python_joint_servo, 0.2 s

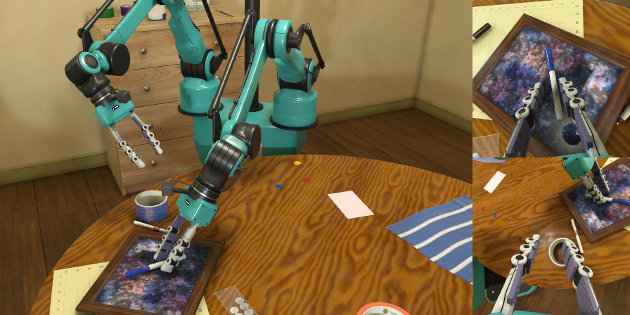R joints 2 36 115 37 91 123, 636 -43 172, -1 61 -79, 83 -44 -35, 42. L joints 2 59 122 26 64 132, 827 102 32, 45 -37 -81, -64 -77 0, 30. Torso joints 33. Camera 1571 554 710, -83 -32 -45, -36 93 0
right.servo_j([0.032, 0.629, 2.004, 0.651, 1.596, 2.139])
right.gripper.move(0.042)
left.servo_j([0.028, 1.022, 2.122, 0.445, 1.116, 2.310])
left.gripper.move(0.030)
torso.move(0.033)

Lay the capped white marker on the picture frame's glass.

left.servo_j([0.028, 1.015, 2.112, 0.445, 1.116, 2.310])
